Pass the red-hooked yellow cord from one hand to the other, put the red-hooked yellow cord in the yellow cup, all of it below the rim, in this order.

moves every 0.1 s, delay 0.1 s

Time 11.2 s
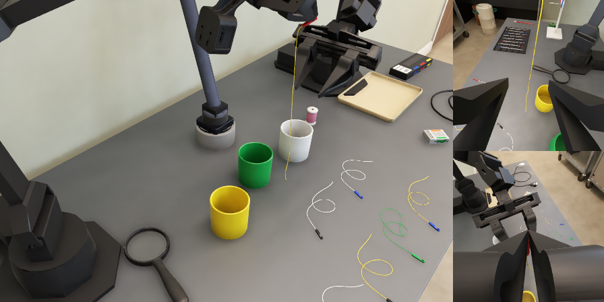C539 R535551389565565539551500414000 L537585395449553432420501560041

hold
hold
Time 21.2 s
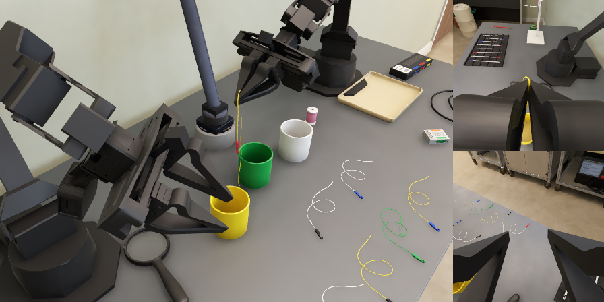C539 R504578323575565491488500401040 L507585384443555439428501569000

L497496501499501501500
L497505500500503500500
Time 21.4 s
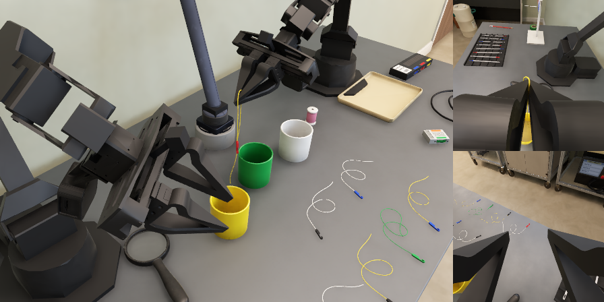C539 R504578323575565491488500401040 L507585384443555439428501569000

L496519500501505499500
L498533500502506497500
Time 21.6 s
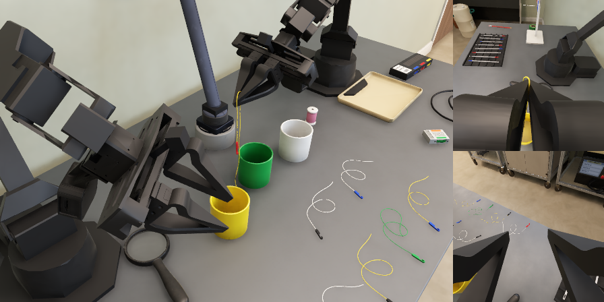C539 R504578323575565491488500401040 L507586384442555440429501570000

L500544500503506496500
L500549499504507496500
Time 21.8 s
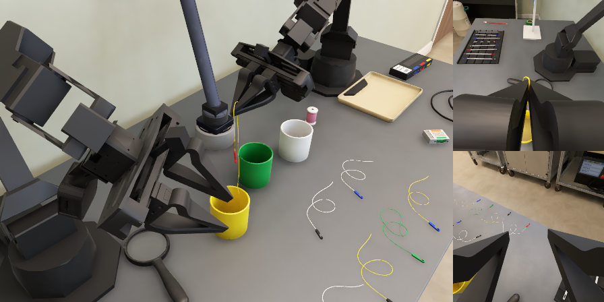C539 R504578323575565491488500401040 L506592385441557443432502573000

L500551499504507496500
L501552499504507496500
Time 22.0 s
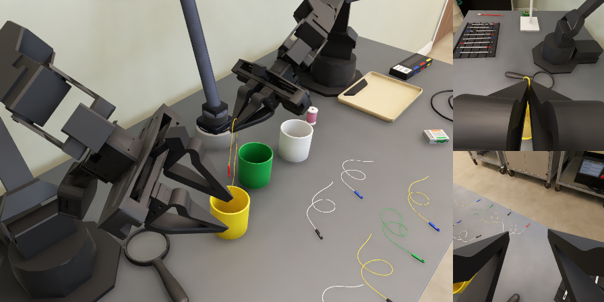C539 R504578323575565491488500401040 L506600385440560447435502576000

L501551498504507496500
L502547497504506496500
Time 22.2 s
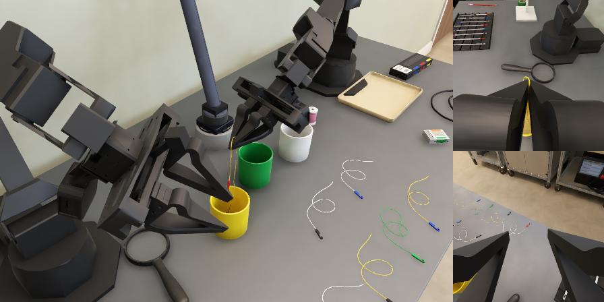C539 R504578323575565491488500401040 L506609385440563451438502579000

L502542498504505496500
L501534498503505497500
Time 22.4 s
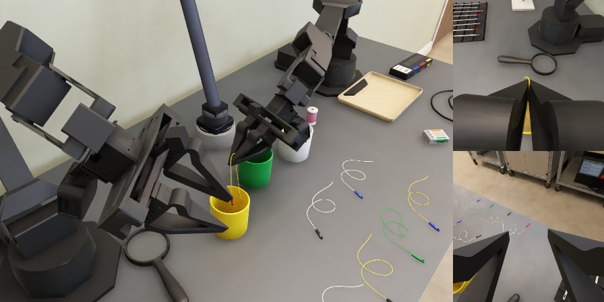C539 R504578323575565491488500401040 L506618384440566455441502581000

L500523498501504498500
L500513497500503499500
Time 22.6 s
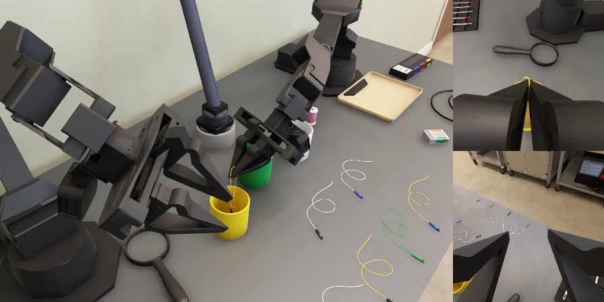C539 R504578323575565491488500401040 L506625385441569458443501582000

L499502496
hold
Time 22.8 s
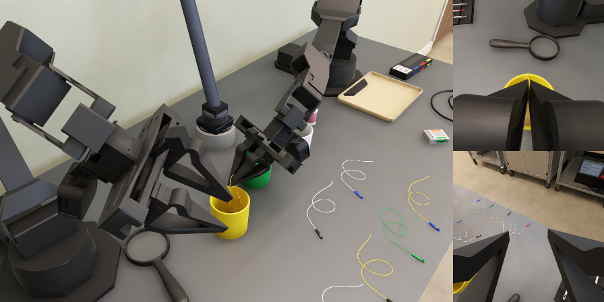C539 R504578323575565491488500401040 L506628385441570460445501583000

hold
hold
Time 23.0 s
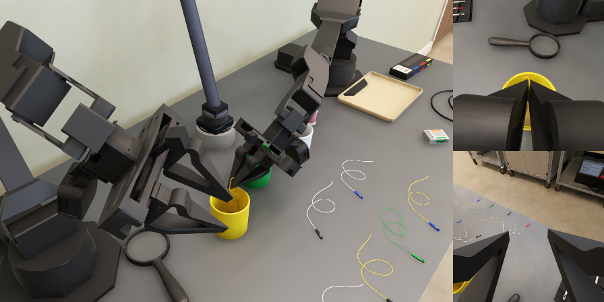C539 R504578323575565491488500401040 L506629384441570460445501584000

hold
hold
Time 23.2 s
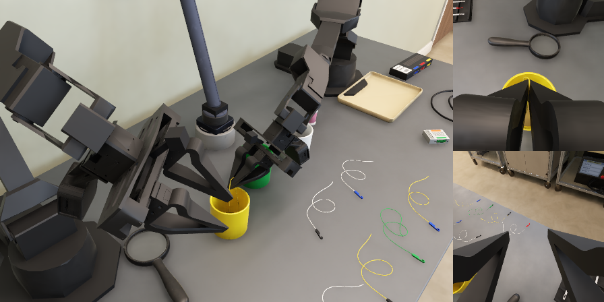C539 R504578323575565491488500401040 L506629384441570460445501584000

hold
hold
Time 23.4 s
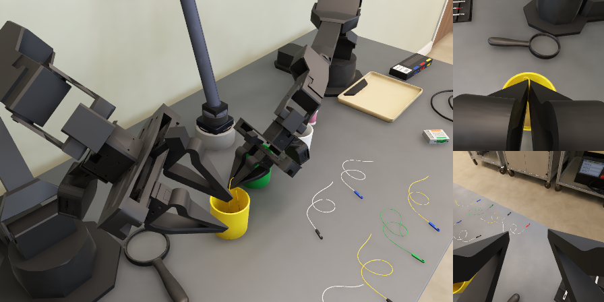C539 R504578323575565491488500401040 L506629384441570460445501584000

hold
hold
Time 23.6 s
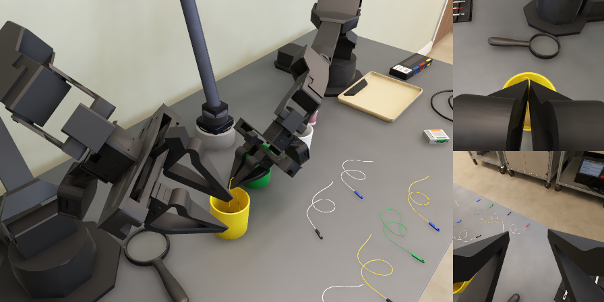C539 R504578323575565491488500401040 L506629384441570460445501584000

hold
hold
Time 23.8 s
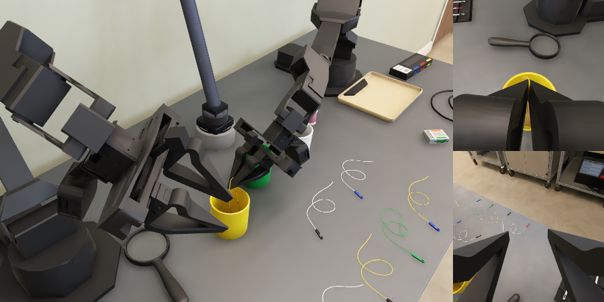C539 R504578323575565491488500401040 L506629384441570460445501584000

hold
hold
